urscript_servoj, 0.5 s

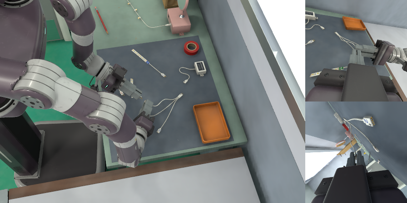R joints 15 89 19 69 -88 -77 122, 464 -73 56, 30 93 -22, -52 -4 -85, 10. L joints -37 51 61 80 10 -74 17, 428 -44 88, 79 -40 -46, -33 -92 22, 3. Torso joints 833. Base. Camera 440 -646 1086, 4 49 -87, 100 -5 1
servoj([0.2633, 1.5536, 0.3290, 1.2075, -1.5335, -1.3441, 2.1254]) # right
rq_move(229) # right
servoj([-0.6497, 0.8839, 1.0687, 1.3889, 0.1721, -1.2904, 0.2927]) # left
rq_move(247) # left
set_torso([0.833])
set_base([0.000, 0.000, 0.0000])

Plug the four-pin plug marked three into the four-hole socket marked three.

rq_move(254) # right
servoj([-0.6374, 0.9300, 1.0477, 1.3414, 0.1606, -1.2680, 0.2863]) # left
rq_move(255) # left
set_base([0.000, 0.000, 0.0001])
